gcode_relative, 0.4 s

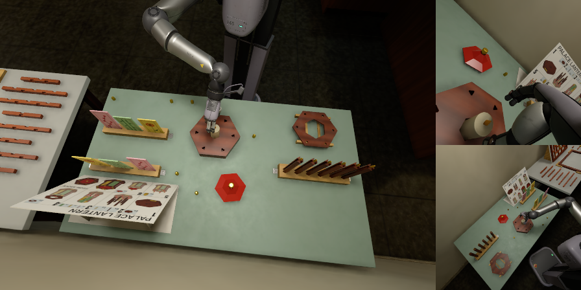R 507 94 152, -1 3 -100, 99 10 0, 64, tips 13 1 104, 20 77 105, 6 78 105, -8 34 54. Base. Camera 837 262 865, -33 -15 -93, -44 90 1

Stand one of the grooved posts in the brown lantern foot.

G91 G1 X10.0 Y13.5 Z42.7 A6.0 B0.3 C-10.8 S63.7
M100 (ring) 0.0 -0.1 1.1
